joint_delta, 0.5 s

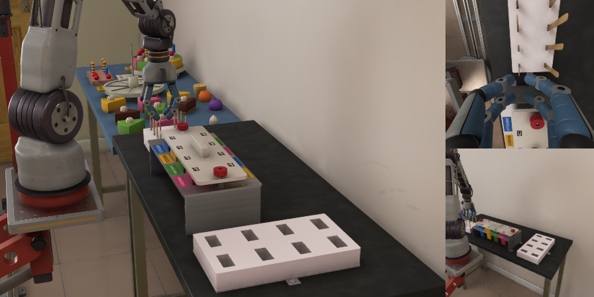R joints -37 12 128 0 41 38, 599 240 144, 0 0 -100, 100 -1 0, 15, tips 18 -15 147, 18 16 147, -18 16 147, -18 -16 147. Torso joints 413. Camera 223 -1509 698, 28 89 -35, 95 -31 -1

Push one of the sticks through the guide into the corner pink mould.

R496530510500460505499t500500500i500500500m500499500r500501499
